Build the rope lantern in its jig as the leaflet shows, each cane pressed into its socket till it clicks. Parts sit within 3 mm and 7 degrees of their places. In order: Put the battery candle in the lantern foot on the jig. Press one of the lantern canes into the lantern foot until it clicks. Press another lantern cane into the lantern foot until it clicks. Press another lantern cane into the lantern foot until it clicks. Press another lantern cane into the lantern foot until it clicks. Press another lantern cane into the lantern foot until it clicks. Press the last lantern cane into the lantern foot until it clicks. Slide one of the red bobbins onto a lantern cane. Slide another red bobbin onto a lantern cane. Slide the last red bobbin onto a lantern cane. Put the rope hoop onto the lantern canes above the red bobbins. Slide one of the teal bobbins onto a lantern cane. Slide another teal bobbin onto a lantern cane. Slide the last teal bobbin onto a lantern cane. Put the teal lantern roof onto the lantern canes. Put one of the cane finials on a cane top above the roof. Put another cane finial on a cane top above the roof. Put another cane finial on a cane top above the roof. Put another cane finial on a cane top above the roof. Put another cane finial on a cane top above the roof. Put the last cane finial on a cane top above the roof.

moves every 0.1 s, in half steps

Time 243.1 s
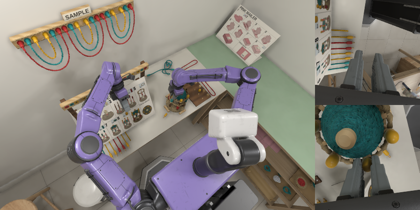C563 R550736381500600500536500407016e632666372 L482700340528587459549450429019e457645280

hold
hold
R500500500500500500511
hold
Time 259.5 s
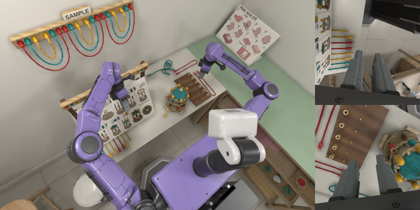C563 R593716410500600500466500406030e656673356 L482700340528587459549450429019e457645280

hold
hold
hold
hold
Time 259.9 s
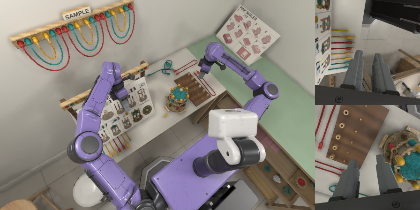C563 R593716410500600500465500406030e656673356 L482700340528587459549450429019e457645280

hold
hold
hold
hold
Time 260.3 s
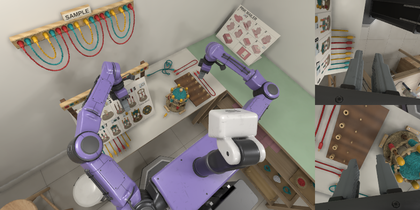C563 R593716410500600500466500406030e656673356 L482700340528587459549450429019e457645280

done
